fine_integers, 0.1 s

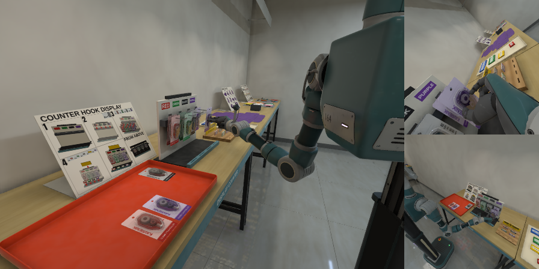R 455 -651 159, 97 -24 -7, -24 -97 1, 23, tips 16 21 124, 16 73 125, 6 45 63, -10 43 56, -22 41 51. Base. Camera 303 456 400, 17 -94 -28, -98 -19 2
45534,-65087,15950,21611,-2511,20162,2266,1645,2126,12430,1591,7252,12536,623,4533,6260,-1012,4262,5599,-2192,4149,5107,0,0,0

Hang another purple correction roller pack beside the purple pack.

46259,-65267,15546,21612,-2511,20158,793,1845,4116,11995,1795,5278,12027,622,4535,6252,-1023,4284,5568,-2160,4146,5108,10,12,-3
